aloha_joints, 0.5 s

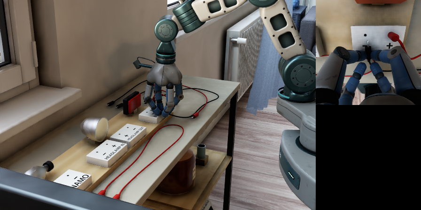R joints 76 -68 21 100 1 56 151, 500 -217 57, 4 -2 -100, -94 -35 -3, 17, tips 0 -18 157, 20 0 157, 0 18 157, -19 0 157. Torso joints 435. Base. Camera 517 1042 576, 0 -93 -37, -100 0 0
[1.321, -1.194, 0.372, 1.754, 0.024, 0.971, 2.642, 0.11, 0.000, -0.018, 0.157, 0.020, 0.000, 0.157, 0.000, 0.018, 0.157, -0.019, 0.000, 0.157, 0.435, 0.000, 0.000, 0.000]

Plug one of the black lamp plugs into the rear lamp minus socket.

[1.449, -1.471, 0.211, 2.112, 0.199, 0.436, 2.692, 0.13, 0.000, -0.020, 0.158, 0.019, 0.000, 0.157, 0.000, 0.021, 0.158, -0.019, 0.000, 0.157, 0.435, 0.000, 0.000, 0.000]
